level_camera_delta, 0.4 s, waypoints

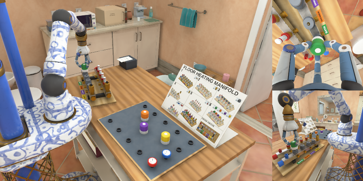R -360 647 1401, -2 100 -1, -81 -1 58, 38, tips 0 -27 146, 24 14 146, -23 13 146. Base. Camera 801, 1 52 85, 100 -1 0

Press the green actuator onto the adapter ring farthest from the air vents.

R500512499501501499486t500515494i481490491m520488490 B500500500
